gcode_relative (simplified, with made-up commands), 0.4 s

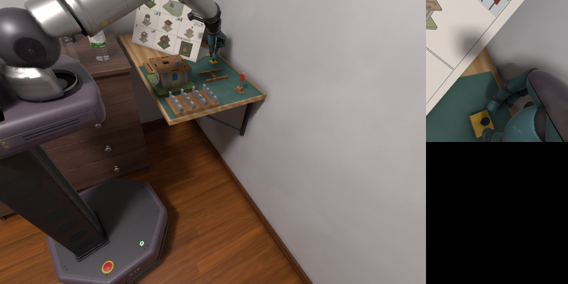R 764 211 847, 0 0 -100, 87 49 0, 22, tips 15 28 124, 24 65 126, 7 66 125, -10 40 66, -22 39 60. Base. Camera 68 -573 1293, 48 49 -73, 77 -63 9

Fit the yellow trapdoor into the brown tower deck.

G91 G1 X1.5 Y-0.1 Z-1.9 A0.0 B0.3 C-0.5 S22.2
